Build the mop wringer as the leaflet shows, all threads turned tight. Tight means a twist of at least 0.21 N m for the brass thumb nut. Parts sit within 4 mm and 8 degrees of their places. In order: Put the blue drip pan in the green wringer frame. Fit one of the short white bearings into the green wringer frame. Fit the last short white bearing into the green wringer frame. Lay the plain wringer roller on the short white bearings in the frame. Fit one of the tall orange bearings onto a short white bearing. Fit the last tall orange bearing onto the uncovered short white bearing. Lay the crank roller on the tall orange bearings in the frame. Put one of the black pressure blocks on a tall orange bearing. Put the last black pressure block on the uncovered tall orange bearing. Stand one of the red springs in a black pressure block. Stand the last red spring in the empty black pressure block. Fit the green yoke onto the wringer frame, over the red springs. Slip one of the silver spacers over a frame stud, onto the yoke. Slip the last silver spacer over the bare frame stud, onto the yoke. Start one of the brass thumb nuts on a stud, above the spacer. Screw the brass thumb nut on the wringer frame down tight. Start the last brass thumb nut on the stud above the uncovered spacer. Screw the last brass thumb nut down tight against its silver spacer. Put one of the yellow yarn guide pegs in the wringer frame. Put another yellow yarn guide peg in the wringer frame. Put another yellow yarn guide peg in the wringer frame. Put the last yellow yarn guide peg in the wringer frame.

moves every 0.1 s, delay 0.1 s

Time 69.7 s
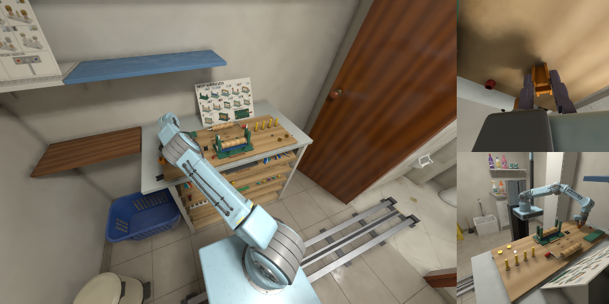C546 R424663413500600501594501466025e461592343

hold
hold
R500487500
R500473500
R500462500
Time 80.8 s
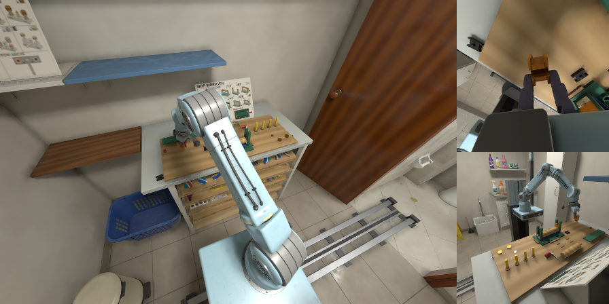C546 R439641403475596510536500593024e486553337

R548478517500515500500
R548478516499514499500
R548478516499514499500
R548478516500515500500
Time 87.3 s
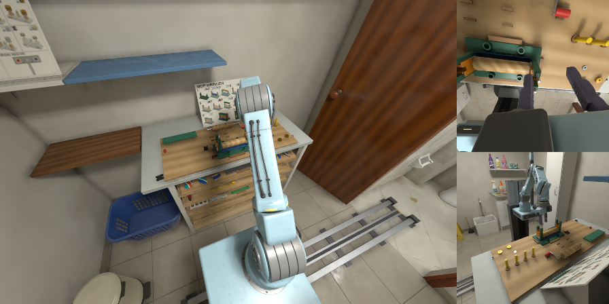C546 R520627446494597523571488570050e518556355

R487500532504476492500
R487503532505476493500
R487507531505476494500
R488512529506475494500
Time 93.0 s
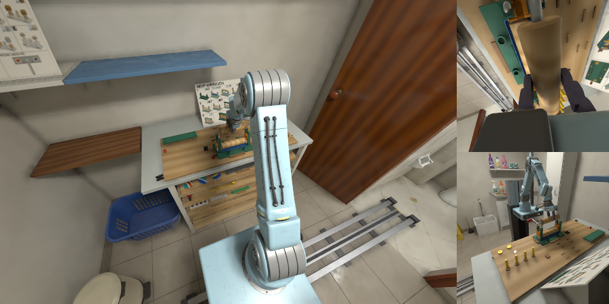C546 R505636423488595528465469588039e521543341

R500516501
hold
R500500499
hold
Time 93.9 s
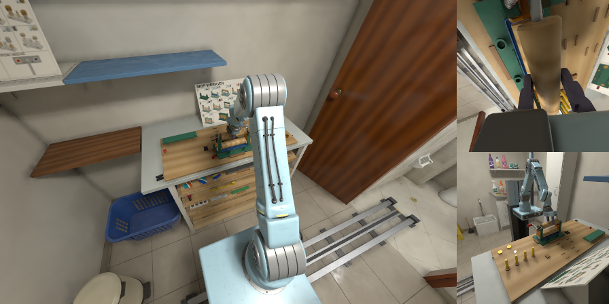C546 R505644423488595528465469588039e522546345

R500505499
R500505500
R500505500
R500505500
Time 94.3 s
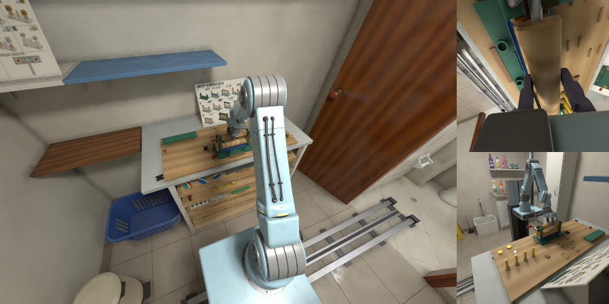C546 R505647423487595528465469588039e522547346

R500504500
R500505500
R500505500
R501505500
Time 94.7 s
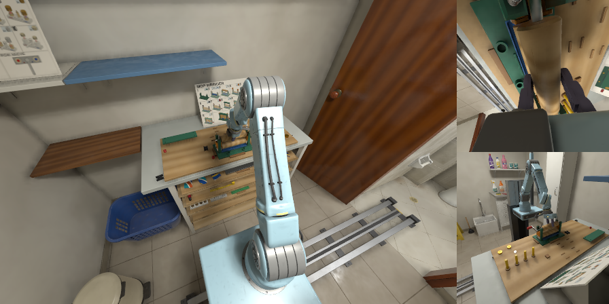C546 R505649423487595528465469588039e522548347

R501505500
R500504500
R500502499
hold
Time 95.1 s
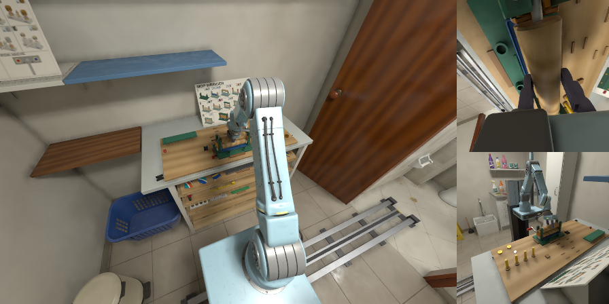C546 R505651423487595528465469588039e522549348

hold
R500500500500500500510
R500500500500500500508
hold
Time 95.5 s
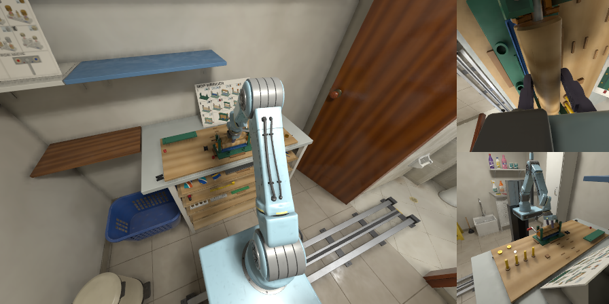C546 R505652423488595529466469589042e521549348

R500500500
hold
hold
hold
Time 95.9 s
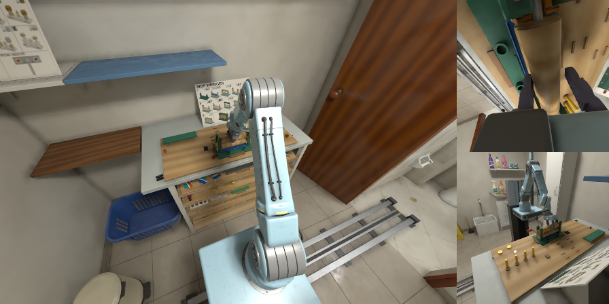C546 R505652423488595529465469589047e522549348

hold
hold
R500500499
R501498497
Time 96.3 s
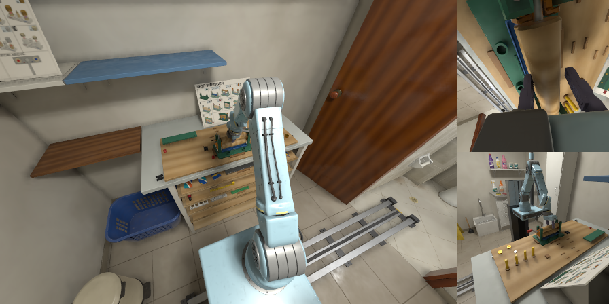C546 R505652423488595529465469588047e522549348

R502488495
R501477494e499487486
R495467493499500500500e494483480
R485462491498499500473
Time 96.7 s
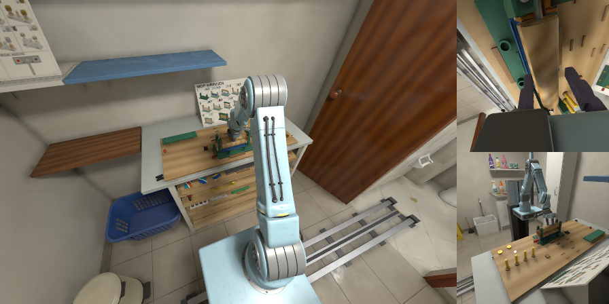C546 R505648421488595529465469588047e522546345

R473467486498498499500
R463475481497498498500
R455485478496499498500
R453494477496499498500
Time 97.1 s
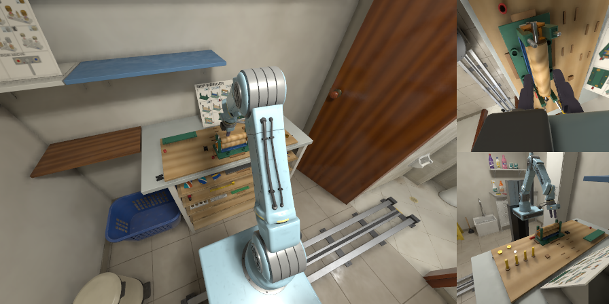C546 R494633415488596525463472589023e516539336

R453500477496498498500
R452503476496498498500
R453506476496498498500
R453508476496498498500
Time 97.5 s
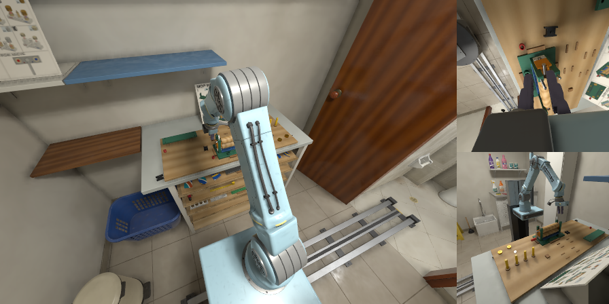C546 R474632404491598519460478589020e505539331

R453509477496498498500e472508494
R453510477496498499500e471510494
R453511476496498499500
R454512476496498498500
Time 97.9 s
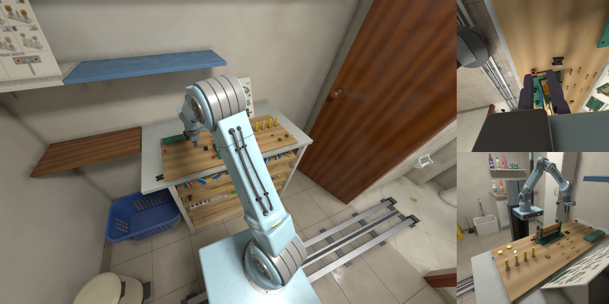C546 R454635394493599513457485589020e493542328

R453512477496498498500
R454512477496498498500
R454515477496498498500
R455518477497498498500
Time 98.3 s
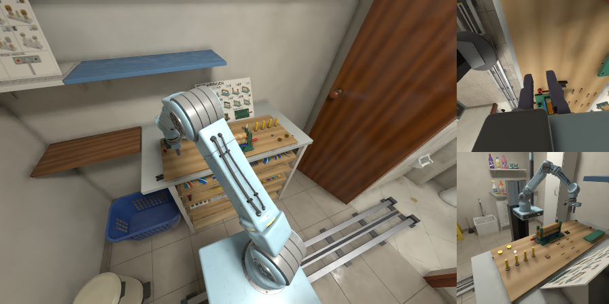C546 R433640383496600507454492588020e481548326

R457522478497498498500
R460525480497498498500
R466531483497499499500
R473535486498499499500e475528499
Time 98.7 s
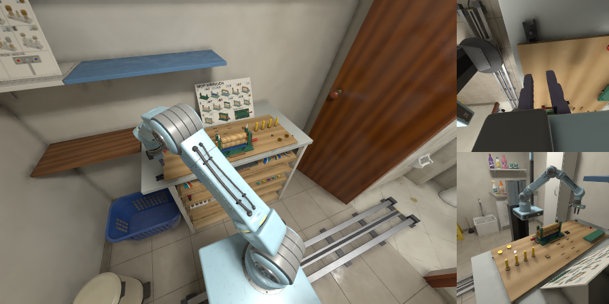C546 R415650374499600502451498587020e469559326

R484530492
R492522496
R499511500
hold
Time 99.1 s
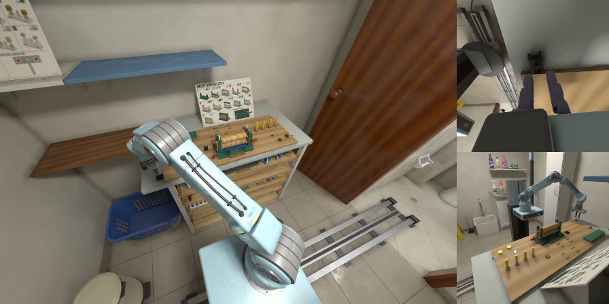C546 R407662369500600500451500587020e461568326

hold
hold
R500507499
R500514499
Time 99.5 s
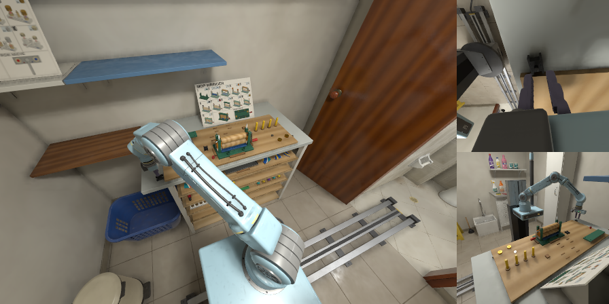C546 R407663369500600500451500587020e461569326

R499515501
R499511503
hold
R500502501
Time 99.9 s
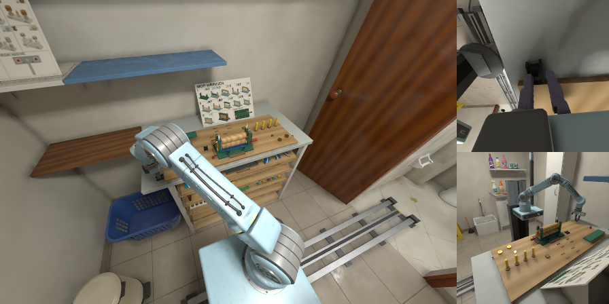C546 R406669370500600500451500587020e459572328

R500500500500500500480
hold
hold
hold
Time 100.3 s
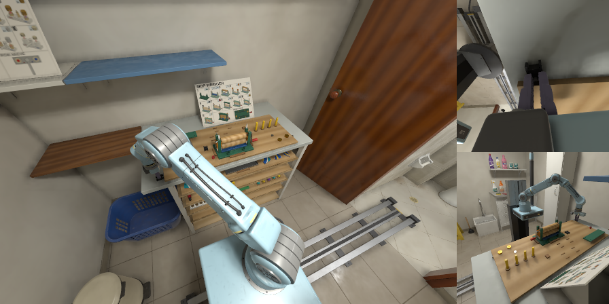C546 R406669370500600500451500587007e459572328

hold
hold
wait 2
R502487501500501500500
R506474504500502500500
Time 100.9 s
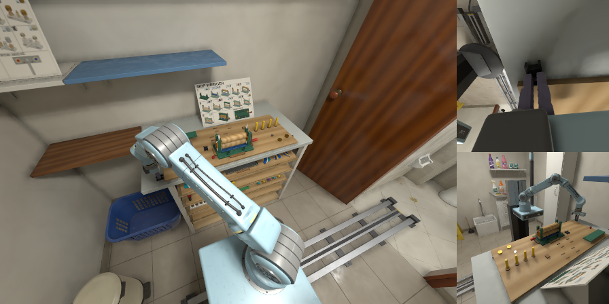C546 R407669370500600500451500587007e459572328

R518466510500505500500
R531467517499508500500
R539469521499513500500
R542474522500517500500
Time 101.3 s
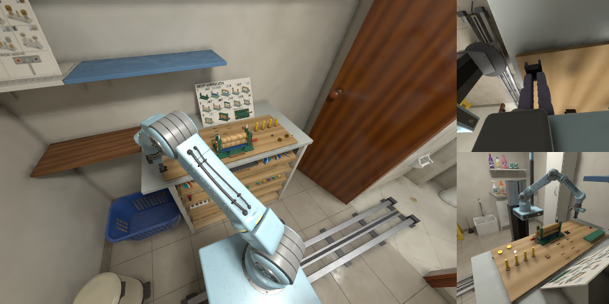C546 R414656374500600500457500590007e466563328

R544477524500520500500
R545479524500520499500e520483502
R545480524500520499500e518485501
R544480524500521500500
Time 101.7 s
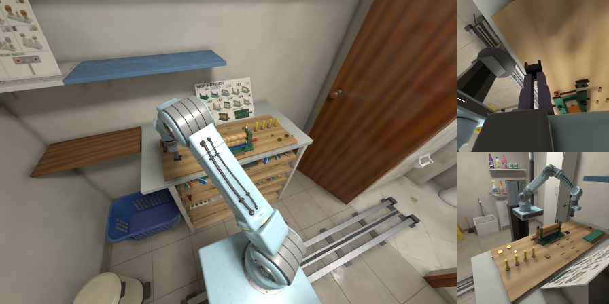C546 R435645386500600500488500599007e476554329

R545480524500521500500
R545480524500520499500
R545479524500520499500
R544480524500520500500
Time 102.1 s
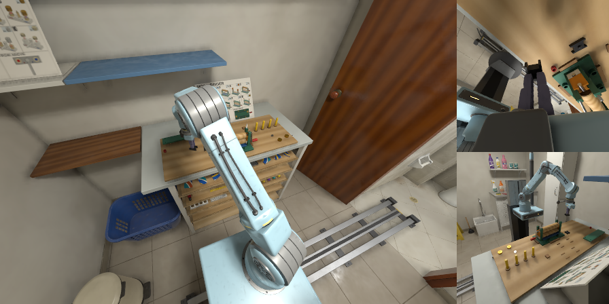C546 R455636396500600500519500598007e485549331

R544480524500521500500
R544480524500520500500
R545480525500520500500
R545480524500520499500e513501509
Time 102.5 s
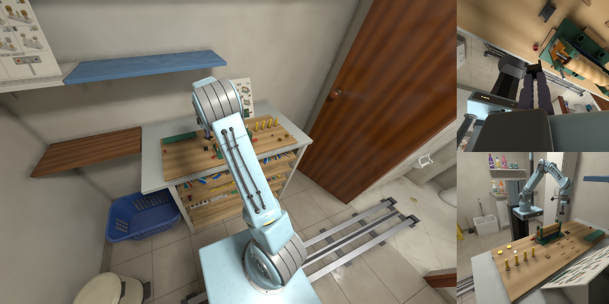C546 R474627407499600500548500588007e494546334

R545480524500520499500e512503510
R543480524500520500500
R545480525500521500500
R546480525500521500500
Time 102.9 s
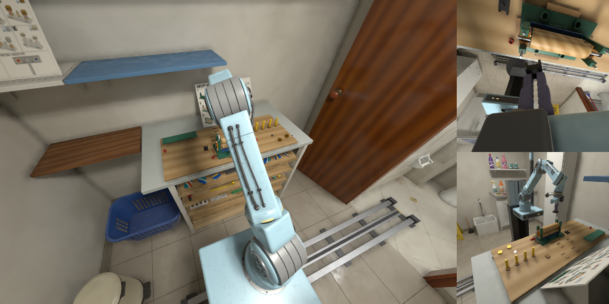C546 R494618418500600500573500569007e500547339

R545481524500520500500
R545481524500519500500
R546485525500516499500
R544492524500511499500
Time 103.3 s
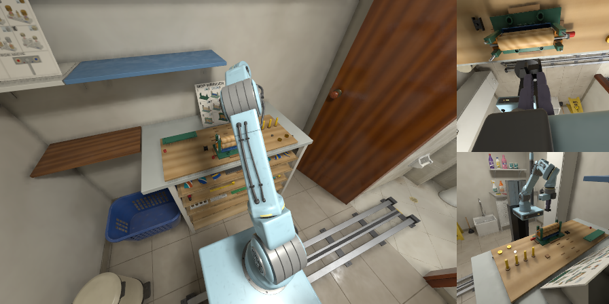C546 R513610429500600500590500545007e508551347

R535505519500507500500
R523518512
R510529506
R503535502e494507505
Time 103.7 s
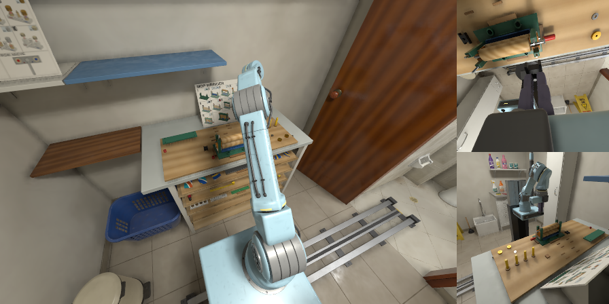C546 R527614436500600499593500537007e517558355

R499538499e491507504
R499537499e493508504
R501531500
R500522500
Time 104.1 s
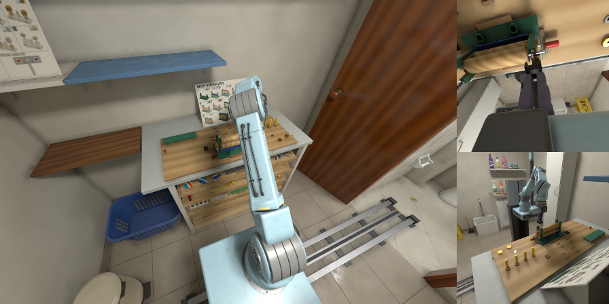C546 R527630436500600499593500537007e514561358

R500511499
hold
R500500500
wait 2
R500502501
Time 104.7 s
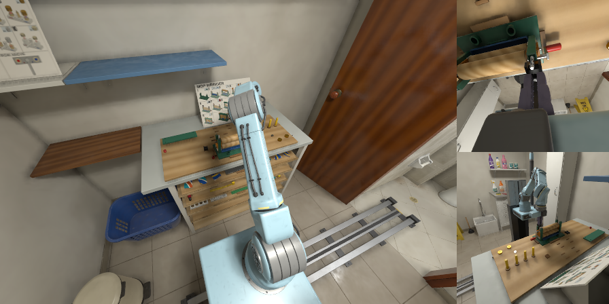C546 R527634436500600500593500537007e514563359

R500504501501500500500
R500505501
R500505500
R500506500
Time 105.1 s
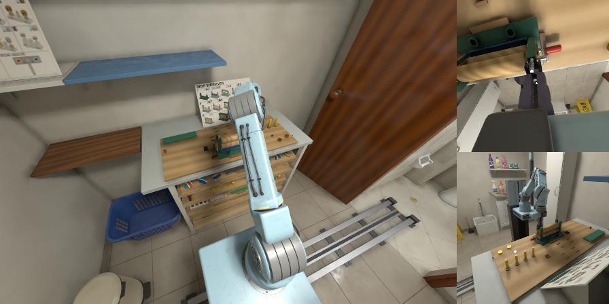C546 R527636437500600501593500537007e513563359

R499506500
R500507500
R500507500
R500505500
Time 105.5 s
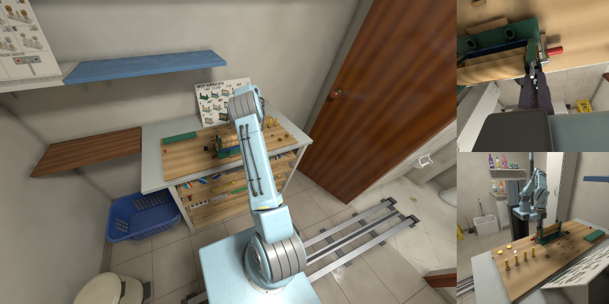C546 R527639436500600500593500537007e513564359

R500505500
R500506500
R500506500
R500505500
